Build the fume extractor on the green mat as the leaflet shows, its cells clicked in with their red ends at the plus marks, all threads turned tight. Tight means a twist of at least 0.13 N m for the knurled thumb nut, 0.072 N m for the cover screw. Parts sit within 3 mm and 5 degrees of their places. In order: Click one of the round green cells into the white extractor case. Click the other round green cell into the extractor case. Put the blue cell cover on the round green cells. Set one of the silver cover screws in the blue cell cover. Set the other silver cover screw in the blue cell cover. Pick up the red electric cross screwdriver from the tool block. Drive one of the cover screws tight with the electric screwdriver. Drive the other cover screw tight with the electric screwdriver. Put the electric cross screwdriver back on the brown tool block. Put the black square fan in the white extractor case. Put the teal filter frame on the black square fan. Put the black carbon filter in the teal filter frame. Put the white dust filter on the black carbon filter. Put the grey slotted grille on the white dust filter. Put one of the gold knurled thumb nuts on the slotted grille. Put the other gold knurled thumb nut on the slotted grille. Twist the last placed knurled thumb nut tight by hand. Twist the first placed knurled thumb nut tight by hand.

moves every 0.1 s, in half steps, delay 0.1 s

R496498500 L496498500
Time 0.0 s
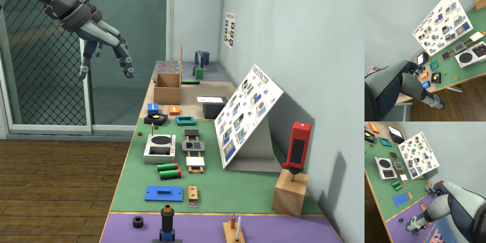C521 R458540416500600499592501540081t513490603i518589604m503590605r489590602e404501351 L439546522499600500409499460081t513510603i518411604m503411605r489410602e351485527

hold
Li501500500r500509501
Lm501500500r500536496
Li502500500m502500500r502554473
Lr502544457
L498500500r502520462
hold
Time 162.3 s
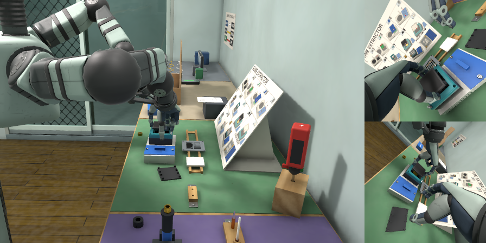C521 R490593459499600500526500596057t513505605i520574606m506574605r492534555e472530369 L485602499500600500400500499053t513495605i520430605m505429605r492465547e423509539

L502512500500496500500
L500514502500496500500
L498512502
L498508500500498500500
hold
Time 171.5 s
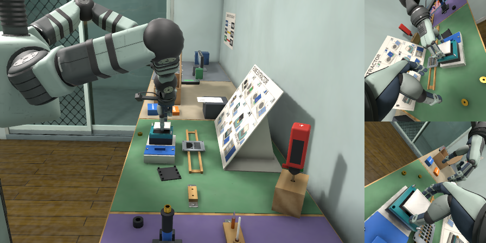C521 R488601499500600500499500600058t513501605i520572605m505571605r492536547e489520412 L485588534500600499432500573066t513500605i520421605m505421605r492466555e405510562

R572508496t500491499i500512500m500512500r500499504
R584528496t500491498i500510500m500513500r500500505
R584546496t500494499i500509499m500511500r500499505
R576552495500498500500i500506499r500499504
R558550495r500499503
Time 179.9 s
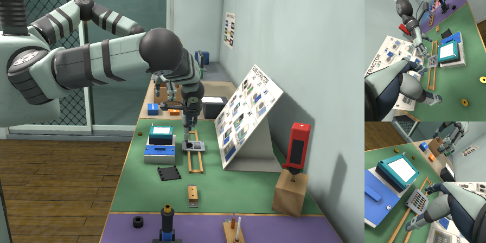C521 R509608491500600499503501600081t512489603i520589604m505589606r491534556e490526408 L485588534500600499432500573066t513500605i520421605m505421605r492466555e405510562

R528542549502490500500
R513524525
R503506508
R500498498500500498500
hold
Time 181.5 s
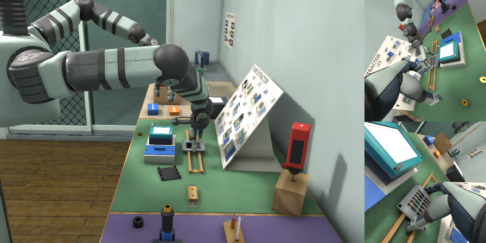C521 R513622498500600499498501600081t512489603i520589604m505589606r491534556e493534419 L485588535500600499432500573066t513500605i520421605m505421605r492466555e405510562

hold
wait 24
Rt500506501i500494501m500498499
Rt500509501i500491501m500495499
Rt500508501i500492501
Rt500501500i500499500m500494500
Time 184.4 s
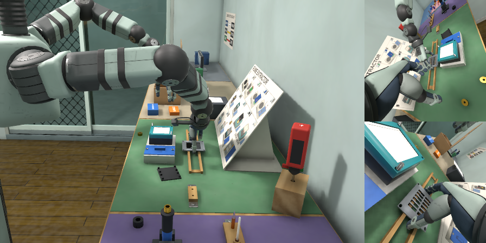C521 R513622498500600499498501600078t512494604i520584605m505586605r491534556e493534419 L485588535500600499432500573066t513500605i520421605m505421605r492466555e405510562

Rm500494501
Rt500504501i500497501m500499501
Rt500510502i500494501m500498500r500500499
Rt500515502i499493501m500496500r500500497
R498494500t500516502i499492501m500494500
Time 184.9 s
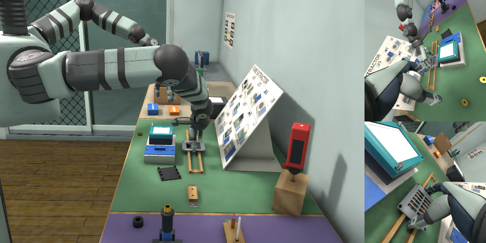C521 R513622498500600499498501600076t512494604i520583605m505584605r491534555e493534419 L485588534500600499432500573066t513500605i520421605m505421605r492466555e405510562

R496472500
R492444501r500500498
R478424501r500500498
R458420499e489458475
R437428499500502500500r500500498e489464475
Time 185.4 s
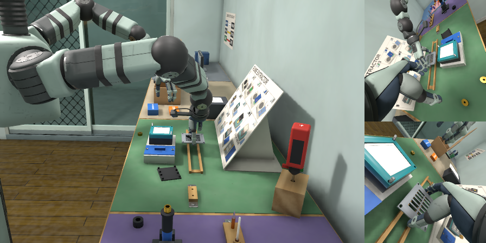C521 R511610498500600499498501600075t512495604i520583605m506584605r492534551e491526415 L485588534500600499432500573066t513500605i520421605m505421605r492466555e405510562

R422442501
R412464502
R410486503498502500500r500501498
R424504503
R444514501
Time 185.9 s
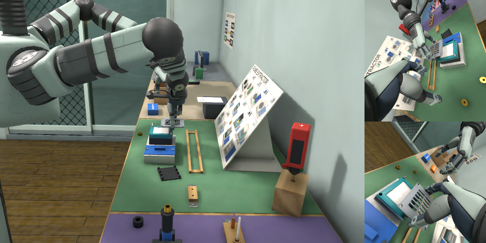C521 R490600498500600499500501600075t512495604i520583605m506584605r492535549e489519412 L485588535500600499432500573066t513500605i520421605m505421605r492466555e405510562

R468512500t501514501r500501498
hold
hold
R498500498
hold
R498504498502502500500
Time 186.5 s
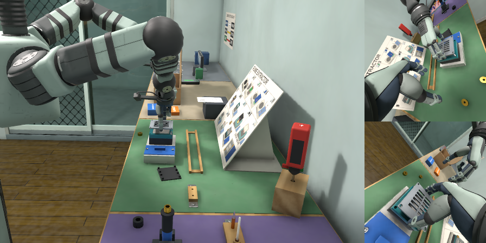C521 R485602498500600499500501600075t512496604i520583605m506584605r491536547e489520413 L485588534500600499432500573066t513500605i520421605m505421605r492466555e405510562

R498506500502502498500
R498510498502502498500
R498510500
R498510500
R498508500
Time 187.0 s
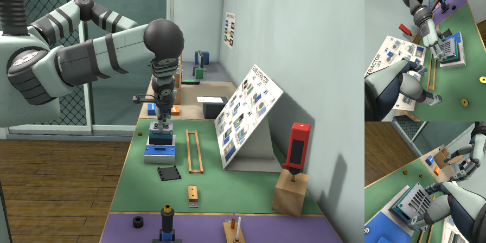C521 R485604498501600500501500600075t512496604i520583605m506584605r491536547e489521413 L485588535500600499432500573066t513500605i520421605m505421605r492466555e405510562

hold
hold
R498500498
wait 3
R500504500
R500510500
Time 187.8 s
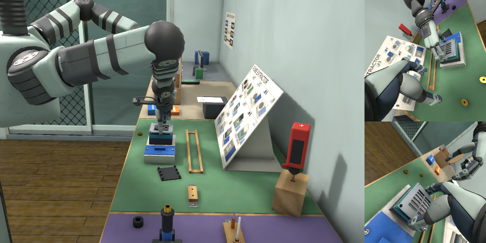C521 R485606498501600500501500600075t512496604i520583605m506584605r491536547e490522413 L485588535500600499432500573066t513500605i520421605m505421605r492466555e405510562

R498510498
hold
hold
Rt501511501i500493501m499495500 Lt500499500i500502500m500502500
Rt500504500i500498500m500498500 Lt500495500i500505500m500505500
Rt500499500i500501500m500501500 Lt500492500i500508500m500508500
